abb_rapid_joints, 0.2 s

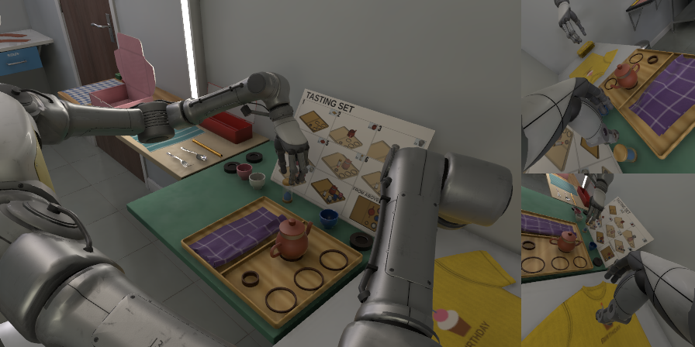R joints 47 77 -32 107 100 -66 -17, 625 -358 212, 1 1 -100, 59 81 1, 65, tips 12 11 134, 26 91 135, 7 92 135, -11 43 71. L joints 57 32 -33 86 87 -86 -42, 682 83 123, 0 -2 -100, 5 100 -2, 42, tips 14 -21 134, 26 -80 136, 6 -80 136, -11 -43 71. Torso joints 662. Base. Camera 144 -686 698, 43 74 -52, 86 -52 -2
T_ROB_R: MoveAbsJ [46.7,77.2,-32.0,107.3,100.2,-66.3,-16.9], vmax, fine, tool0;
T_ROB_R: g_MoveTo 64.5;
T_ROB_R: Set_thumb [12.1,10.9,134.0];
T_ROB_R: Set_index [25.6,91.4,135.4];
T_ROB_R: Set_middle [6.6,91.8,135.0];
T_ROB_R: Set_ring [-10.7,43.3,71.4];
T_ROB_L: MoveAbsJ [57.4,32.3,-33.2,85.9,87.2,-86.2,-41.5], vmax, fine, tool0;
T_ROB_L: g_MoveTo 42.1;
T_ROB_L: Set_thumb [13.7,-21.4,134.5];
T_ROB_L: Set_index [25.9,-79.6,135.7];
T_ROB_L: Set_middle [6.4,-79.7,135.7];
T_ROB_L: Set_ring [-10.6,-43.2,71.1];
Set_torso [661.8];
Set_base [0.0,0.0,0.0];

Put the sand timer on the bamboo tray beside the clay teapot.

T_ROB_R: MoveAbsJ [46.7,77.2,-32.0,107.2,100.3,-66.4,-17.0], vmax, fine, tool0;
T_ROB_R: Set_thumb [12.2,10.9,134.0];
T_ROB_R: Set_index [25.5,91.8,135.4];
T_ROB_R: Set_ring [-10.7,43.2,71.4];
T_ROB_L: MoveAbsJ [59.7,32.3,-33.0,76.3,90.6,-89.8,-53.8], vmax, fine, tool0;
T_ROB_L: g_MoveTo 42.5;
T_ROB_L: Set_thumb [13.3,-20.9,134.5];
T_ROB_L: Set_index [25.9,-79.3,135.6];
T_ROB_L: Set_middle [6.4,-79.5,135.6];
T_ROB_L: Set_ring [-10.6,-43.2,70.7];
